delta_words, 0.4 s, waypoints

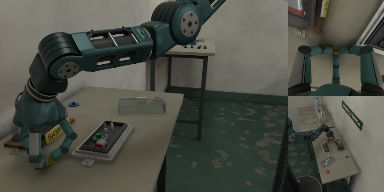R -207 310 480, 0 100 0, 91 0 -42, 18, tips 0 -17 136, 15 8 136, -15 9 137. Base. Camera 315, 0 32 95, 100 -1 0

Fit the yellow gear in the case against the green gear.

R right 0 close 10t500505500i496498500m505497500 B500500500
